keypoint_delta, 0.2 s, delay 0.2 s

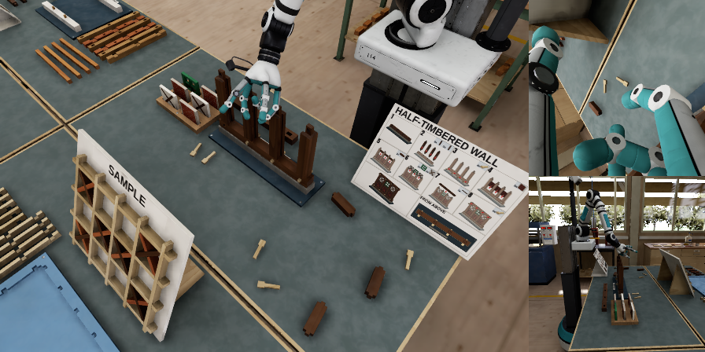R -37 702 720, -27 70 -66, 82 52 23, 76, tips 0 -94 146, 21 -7 146, -13 -17 93, -13 18 146, -104 -34 136. Base. Camera 1007, -1 81 59, 100 1 0

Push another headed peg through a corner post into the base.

R483565408502509504507511519i500500500m500500500r500500500l500500500 B500500500
